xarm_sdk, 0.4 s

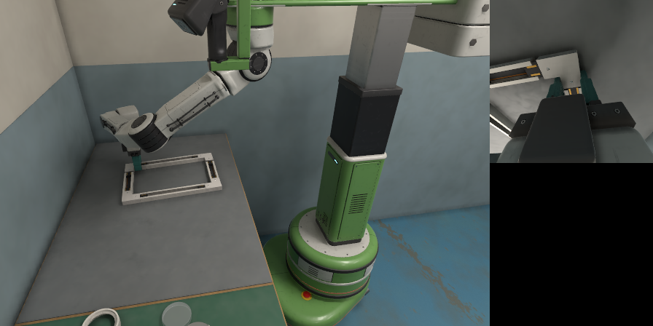R 757 -234 15, 1 0 -100, 8 -100 0, 34. Base. Camera 517 957 718, -16 -84 -52, -98 18 0
arm.set_servo_cartesian([757.2, -233.8, 15.0, 179.9, -0.3, 4.6])
arm.set_gripper_position(308)
base.move(0.0, 0.0, 0.0)

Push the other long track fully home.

arm.set_servo_cartesian([756.4, -224.7, 14.7, 179.7, 0.1, 5.2])
arm.set_gripper_position(1)
